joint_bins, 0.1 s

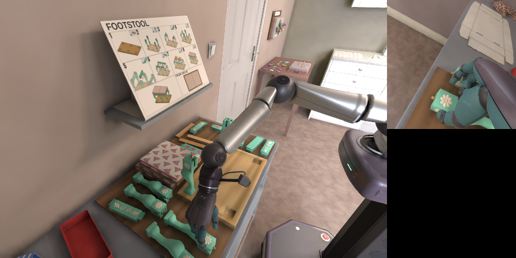R joints 7 86 67 72 -47 39 -31, 524 375 83, -22 5 -97, 21 98 0, 35, tips 15 12 125, 15 81 125, 6 44 74, -10 40 66, -21 39 60. Torso joints 742. Base. Camera 467 678 659, 29 -78 -55, -93 -36 1

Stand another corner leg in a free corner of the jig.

127 132 127 125 127 127 126 93 128 128 128 128 128 128 128 128 128 128 128 128 128 128 128 128 128 128 128
